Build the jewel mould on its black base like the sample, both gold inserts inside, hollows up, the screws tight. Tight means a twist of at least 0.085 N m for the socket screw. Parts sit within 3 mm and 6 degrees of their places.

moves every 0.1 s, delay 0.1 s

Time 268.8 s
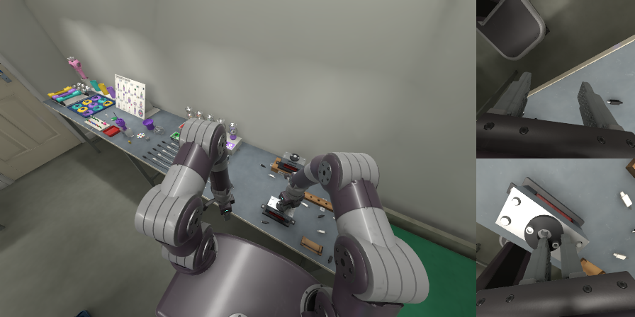C549 R558687334500600499596500529018e557569300 L484687328500600500471500596070e480560317

R500500499501464500500
R500499499500447501500
R500499499500441501500
R500499499500440501500
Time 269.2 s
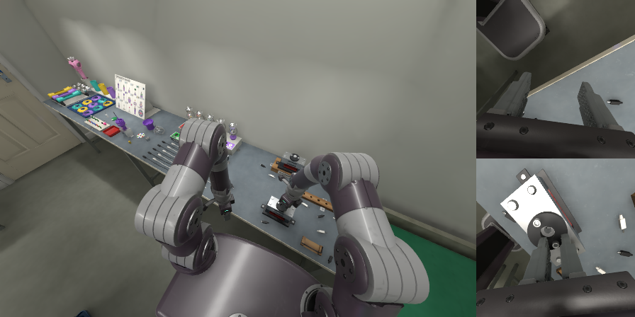C549 R558688334500600500567500574018e557569300 L484687328500600500471500596070e481560317

R500499499500440500500
R500499499500440500500
R500499499500440500500
R500499499500440501500
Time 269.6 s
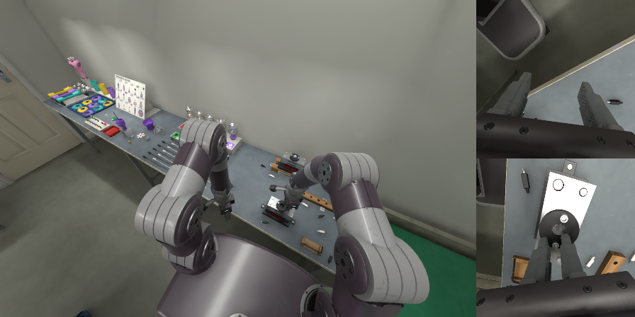C549 R558688334500600500487500599018e557569300 L484687328500600500471500596070e480560317

R500499499500440501500
R500500499500440501500
R500500499500440500500
R500499499500441500500
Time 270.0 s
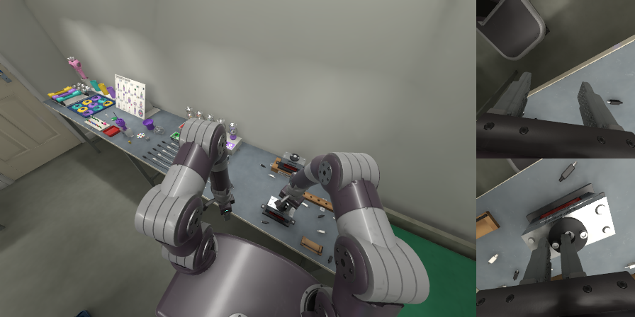C549 R558688334500600500416500554018e557569300 L484687328500600500471500596070e480560317

R500499499500440500500
R500499499500440500500
R500499499500440501500
R500499499500440501500
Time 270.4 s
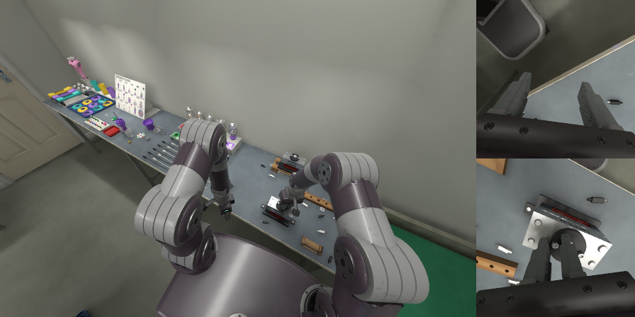C549 R558688334500600500404500472018e557569300 L484687328500600500471500596070e480560317

R501499499500440500500
R501500499500441500500
R500499499500440500500
R500499499500440500500
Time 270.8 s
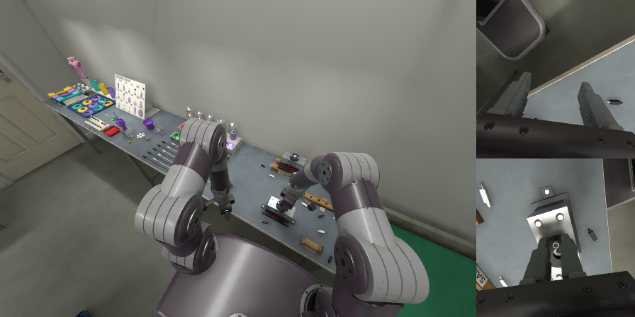C549 R558688334500600500459500409018e557569300 L484687328500600500471500596070e480560317

R500499499500440501500
R500500499500440501500
R500499499500441501500
R500499498500440500500
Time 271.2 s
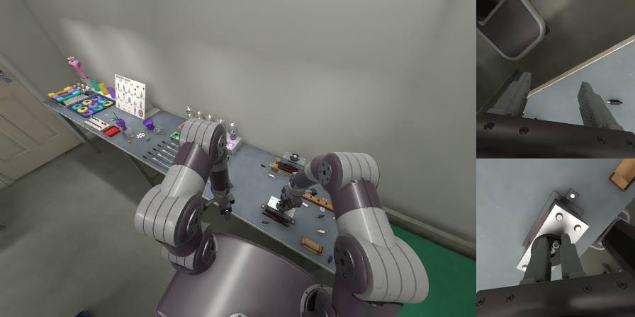C549 R558688335500600500543500410018e557569300 L484687328500600500471500596070e480560317

R500499499501440500500
R500500499501453501500
R500499499500476500500
hold
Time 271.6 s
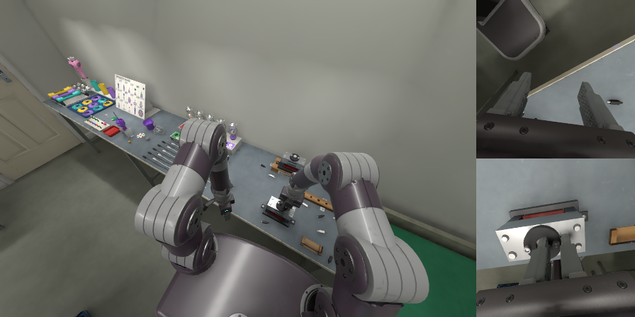C549 R558688334500600500592500461018e557569300 L484687328500600500471500596070e481560317

R500499499
hold
R500499499500513500481
R500499499500536500500
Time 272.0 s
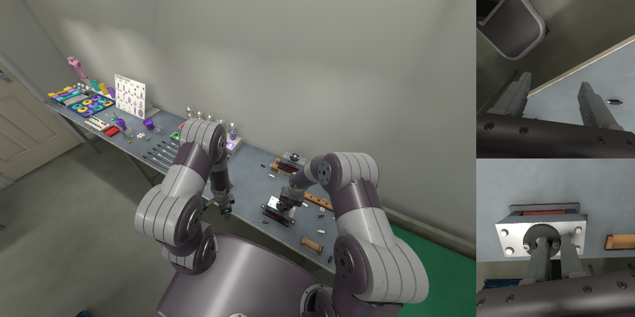C549 R558688334500600500592499462018e557569300 L484687328500600500471500596070e480560317

R500499499500553500500
R500499499500560500500
R500499499500560499500
R500500499500560499500
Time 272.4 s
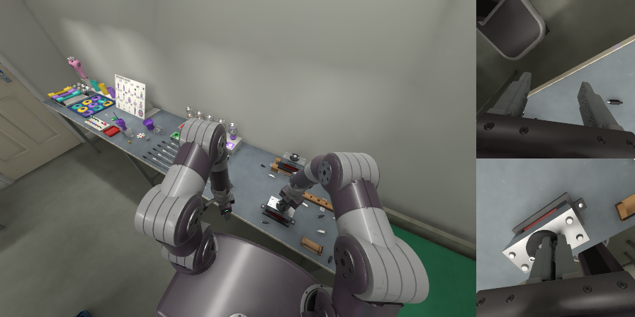C549 R558687334500600500542500409008e557569300 L484687328500600500471500596070e480560317

R500500499500559499500
R500500499500560500500
R500500499500560500500
R500500499500560499500
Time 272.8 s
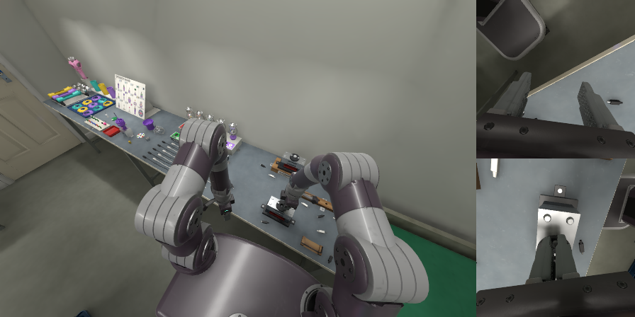C549 R558687335500600500459500409008e558569300 L484687328500600500471500596070e481560317

R500500499500560499500
R500500499500560500500
R500500499501560500500
R500500499500560500500
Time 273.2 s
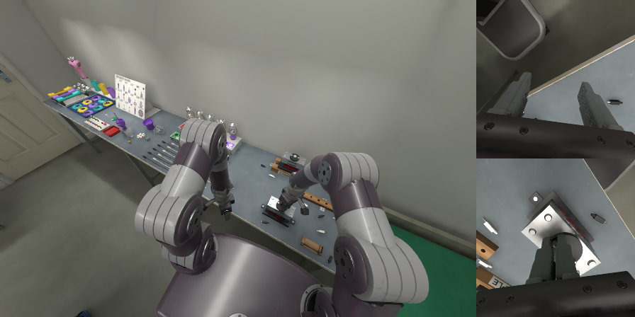C549 R558687334500600500408500462008e557569300 L484687328500600500471500596070e481560317

R500500499500560500500
R500500499500560499500
R500500499500559499500
R500500499500559500500
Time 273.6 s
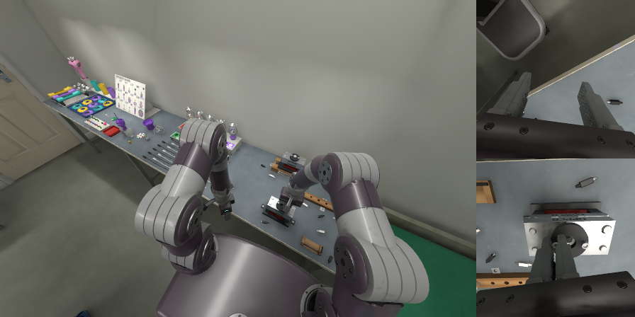C549 R558688334500600500411500546008e557569300 L484687328500600500471500596070e481560317

R500500499501560500500
R500500499500560499500
R500500499500560499500
R500500499500560500500
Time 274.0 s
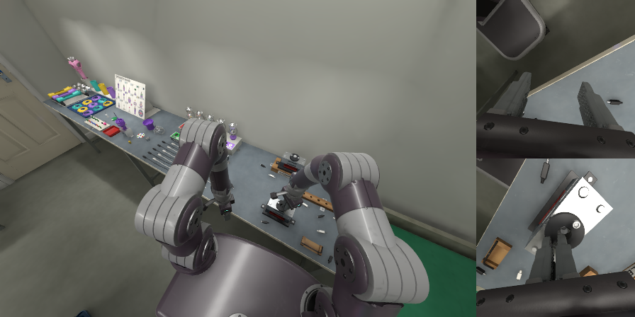C549 R558687335500600499487501599008e557569300 L484687328500600500471500596070e481560317

R500500499501560500500
R501500499500560499500
R500499499500485500500
hold
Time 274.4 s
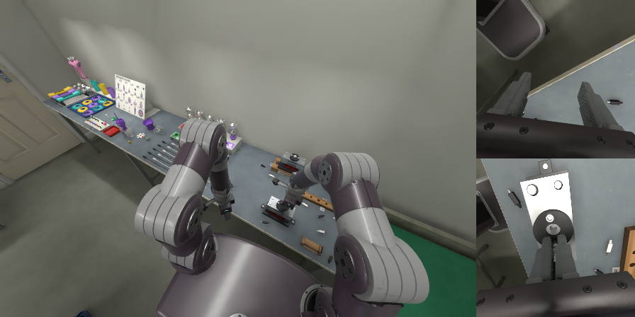C549 R558687335500600500558500581008e557569300 L484687328500600500471500596070e481560317

hold
hold
hold
R500499499500523500500
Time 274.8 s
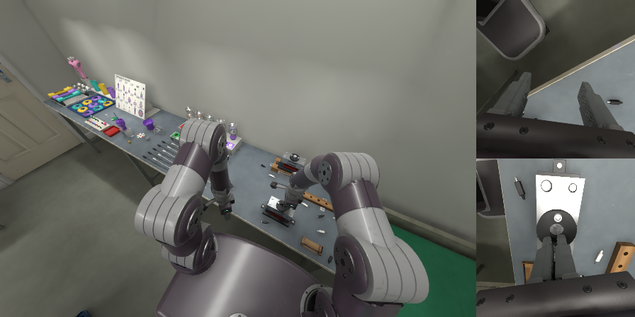C549 R558687334500600500527500596007e557569300 L484687328500600500471500596070e480560317

R500499499500545500500
R501499499500555499500
R501499499500552499500
R500499500500534500500
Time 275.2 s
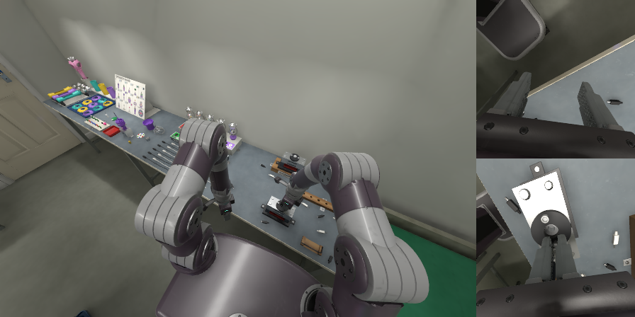C549 R558687334500600500577500564009e557569300 L484687328500600500471500596070e481560317

hold
R500499499500502500500
hold
hold
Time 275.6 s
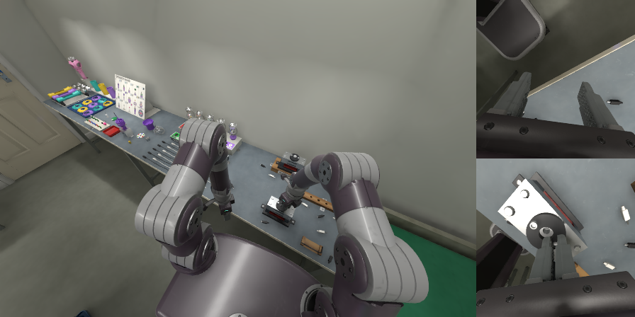C549 R558687335499600500588501547008e558569300 L484687328500600500471500596070e480560317

hold
hold
hold
R500499498
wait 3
